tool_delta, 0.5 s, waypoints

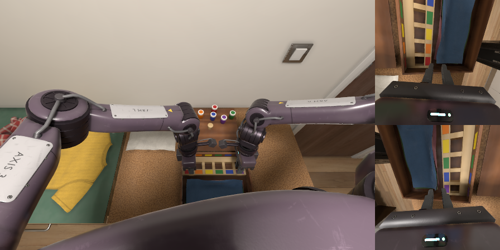R 209 680 230, 0 97 -23, -1 23 97, 21. L 14 680 228, 9 97 -23, 1 -23 -97, 20. Base. Camera 800, 0 84 54, 100 0 0

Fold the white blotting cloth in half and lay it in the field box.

R651592436474500501523 L357408423526489501524 B500500500
